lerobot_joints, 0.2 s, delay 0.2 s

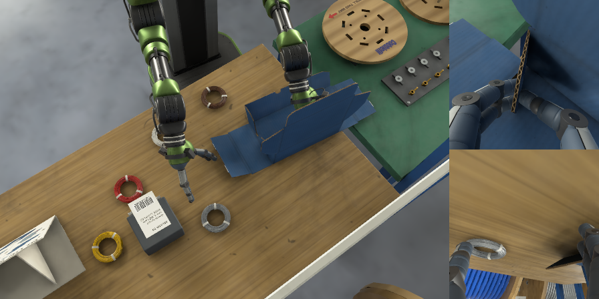R joints 12 15 83 -9 -43 -129, 696 -313 37, 48 28 -83, -64 76 -12, 126, tips 0 -74 146, 12 74 147, -12 74 147. L joints -17 15 78 -4 -38 129, 701 119 25, 54 42 -73, 60 -80 -1, 0, tips 0 0 141, 12 -13 146, -12 -14 145. Torso joints 615. Base. Camera 1121 -450 1217, -36 19 -91, 45 89 0
{"right_j1.pos": 12.1, "right_j2.pos": 14.7, "right_j3.pos": 83.2, "right_j4.pos": -8.8, "right_j5.pos": -42.8, "right_j6.pos": -128.7, "right_grip.pos": 100, "right_thumb_x.pos": 0.0, "right_thumb_y.pos": -74.5, "right_thumb_z.pos": 146.0, "right_index_x.pos": 11.5, "right_index_y.pos": 73.9, "right_index_z.pos": 147.0, "right_middle_x.pos": -11.5, "right_middle_y.pos": 74.2, "right_middle_z.pos": 146.7, "left_j1.pos": -16.8, "left_j2.pos": 15.1, "left_j3.pos": 78.2, "left_j4.pos": -4.1, "left_j5.pos": -37.7, "left_j6.pos": 129.3, "left_grip.pos": 0, "left_thumb_x.pos": 0.0, "left_thumb_y.pos": 0.3, "left_thumb_z.pos": 141.1, "left_index_x.pos": 11.5, "left_index_y.pos": -12.7, "left_index_z.pos": 145.5, "left_middle_x.pos": -11.5, "left_middle_y.pos": -14.3, "left_middle_z.pos": 145.2, "t1.pos": 615.0, "forward.pos": 0.0, "left.pos": 0.0, "turn_left.pos": 0.0}

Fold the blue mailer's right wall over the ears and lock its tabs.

{"right_j1.pos": 10.4, "right_j2.pos": 14.4, "right_j3.pos": 83.3, "right_j4.pos": -10.3, "right_j5.pos": -42.7, "right_j6.pos": -126.5, "right_grip.pos": 100, "right_thumb_x.pos": 0.0, "right_thumb_y.pos": -70.5, "right_thumb_z.pos": 146.0, "right_index_x.pos": 11.5, "right_index_y.pos": 70.0, "right_index_z.pos": 146.9, "right_middle_x.pos": -11.5, "right_middle_y.pos": 70.2, "right_middle_z.pos": 146.7, "left_j1.pos": -16.4, "left_j2.pos": 15.2, "left_j3.pos": 75.8, "left_j4.pos": -3.1, "left_j5.pos": -35.8, "left_j6.pos": 129.2, "left_grip.pos": 0, "left_thumb_x.pos": 0.0, "left_thumb_y.pos": -13.4, "left_thumb_z.pos": 133.4, "left_index_x.pos": 11.5, "left_index_y.pos": 1.4, "left_index_z.pos": 138.8, "left_middle_x.pos": -11.5, "left_middle_y.pos": 4.6, "left_middle_z.pos": 138.5, "t1.pos": 613.9, "forward.pos": 0.0, "left.pos": -0.1, "turn_left.pos": 0.0}
